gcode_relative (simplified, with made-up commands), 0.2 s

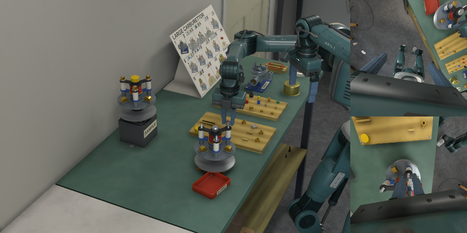R 490 -126 179, -2 -5 -100, -81 58 -2, 20. L 341 94 392, 0 0 -100, 0 -100 0, 110. Base. Camera 1136 1393 1198, -24 -82 -52, -96 29 -2

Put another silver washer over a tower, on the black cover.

T1 G91 G1 X-1.0 Y-0.7 Z3.8 A4.8 B-5.9 C-0.2 S13.8
